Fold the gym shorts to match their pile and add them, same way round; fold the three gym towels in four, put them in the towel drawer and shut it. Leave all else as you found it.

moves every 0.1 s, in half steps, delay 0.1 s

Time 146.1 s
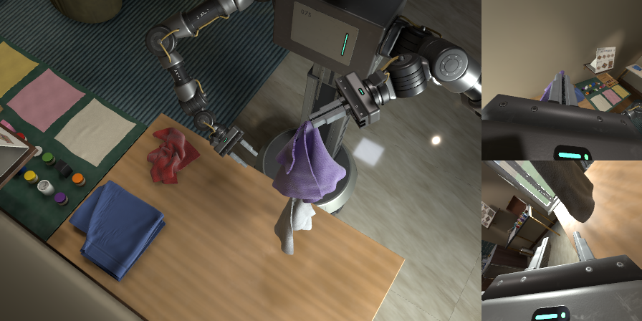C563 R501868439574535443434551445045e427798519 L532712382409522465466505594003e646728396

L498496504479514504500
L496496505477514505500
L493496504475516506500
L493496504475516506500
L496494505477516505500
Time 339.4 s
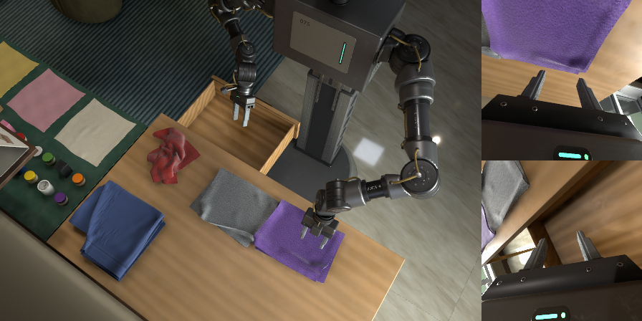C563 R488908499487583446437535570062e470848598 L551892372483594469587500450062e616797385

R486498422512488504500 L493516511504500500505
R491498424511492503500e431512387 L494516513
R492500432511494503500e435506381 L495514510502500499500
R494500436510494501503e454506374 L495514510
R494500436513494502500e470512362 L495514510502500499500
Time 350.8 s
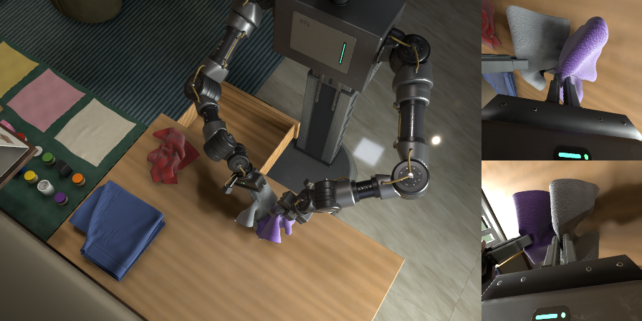C563 R506883407532589468422543546008e460824485 L524883395458589517572544447008e611798386

hold
hold
R506502499500500500500 L510504497499500498500
R512508500501500502500 L519508496498500497500
R510510517502500503500e497500502 L521510511498500497500
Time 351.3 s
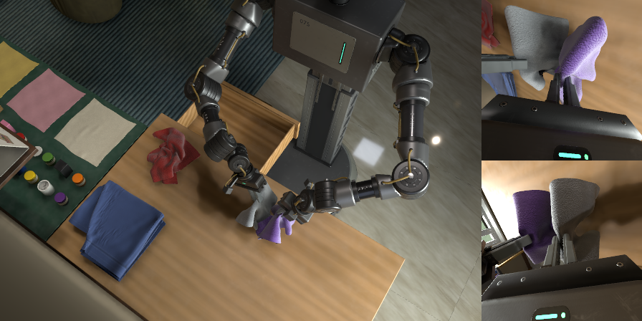C563 R507884407531590469422543546008e461824484 L526884395459590516573542446008e612798386

R500510535503502505500e479496512 L512510528498500497500
R475508529 L487510524498500497500
R458510507502500503500 L467508504497498495500
R467512480502500503500 L477510474497498495500
R494512464505500504500 L505512455497500495500
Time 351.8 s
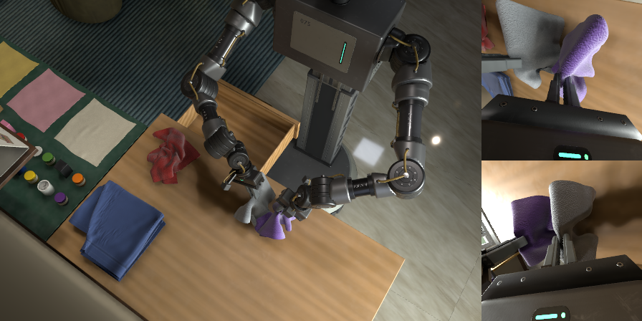C563 R501887411527592470421539547008e457822485 L523887396463592513575538446008e607799387

R528510476505500504500 L539512467498500497500
R546506502503500505500 L556510496498500497500
R530508538501502506500 L541508529498498497500
R497508553501502506500e475508524 L505506546497500495500
R462510537e465490519 L472508531497500495500
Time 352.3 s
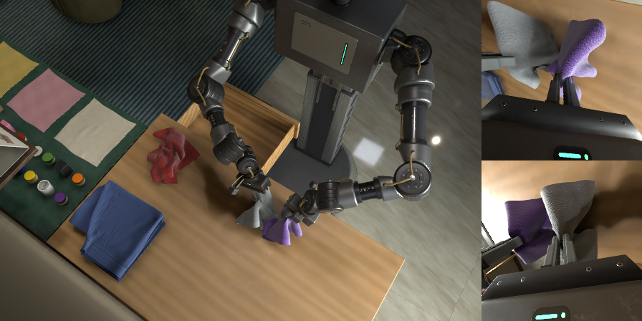C563 R507889413523594473419533549008e460823484 L532890397466593512576535445008e611800387

R447512509504500502500 L457510503497500495500
R465512477505500504500 L478512471497498495500
R499510461503500505500 L510510454497498495500
R532508476503500505500 L543510467497500495500
R544508506503500505500 L555510497495500496500
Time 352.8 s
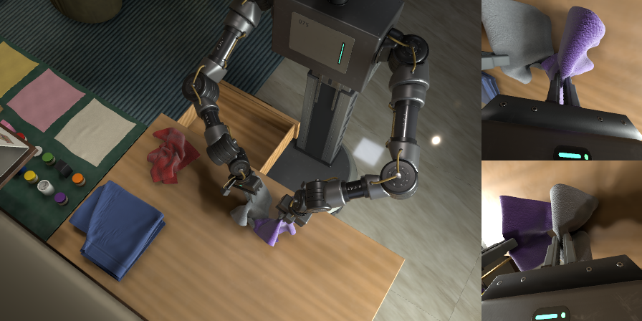C563 R504893410520595476418530550008e461820481 L531893391470595509578529445008e606800387

R526508538503502505500 L536510532495500496500e524498497
R494510553503502505500 L505508546497498495500
R463512536503500505500 L474508530497500495500
R450512507503500505500 L462510502497500495500
R469510476503500505500 L480512470497500495500
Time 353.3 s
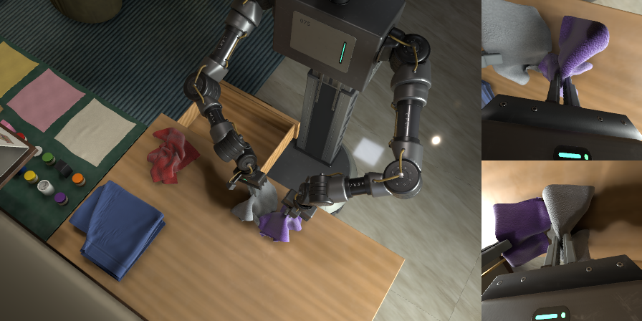C563 R500895417516596478418525551008e459822484 L530895398473596506579525444008e604801388

R499510463503500505500 L510512454497498495500
R530510477503500505500 L540510469497498495500
R541508506503502505500 L553508498
R525508537503502505500 L537508529497500495500
R496510551503502505500e477508521 L508510544497500495500
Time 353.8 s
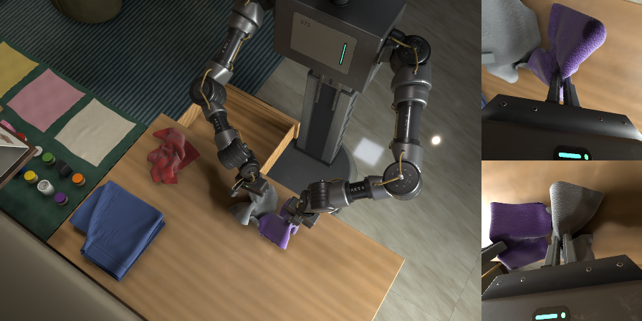C563 R505898415512597480417521552008e464822480 L538898394477597504580521445008e608802387

R465512538503500505500e468490517 L474510530497500495500
R450512510503500505500e477482505 L460510503497500495500
R470510481503500505500 L480510475497500495500
R501510471505500504500 L513512464497498495500
R518508487503500505500 L530510480497498495500
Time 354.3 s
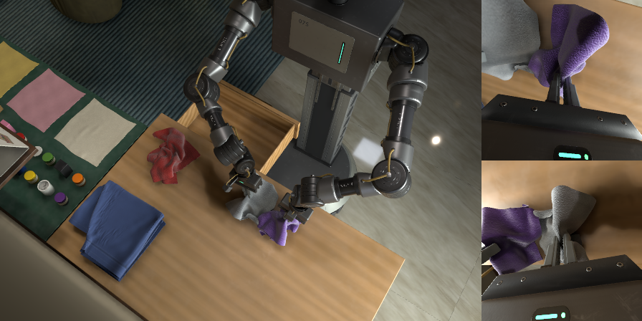C563 R498901417508598483417516553008e462820480 L533901394481598501581516444008e601803389

R518508510503502505500 L528510504
R507506519 L514504515496500498500
R499502510501500502500
L497500502499500498500
hold
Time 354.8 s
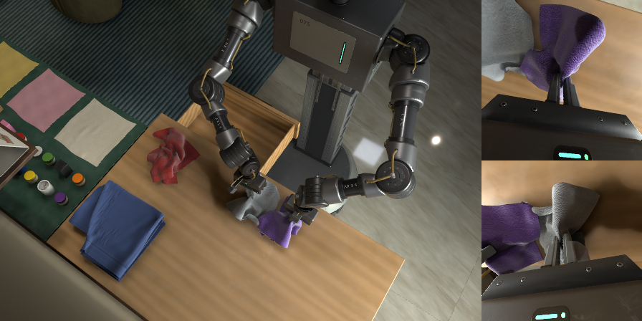C563 R500902419506598484416514553008e464820479 L537902395483598499582514444008e602804389

hold
hold
R499498503
L498498504
hold
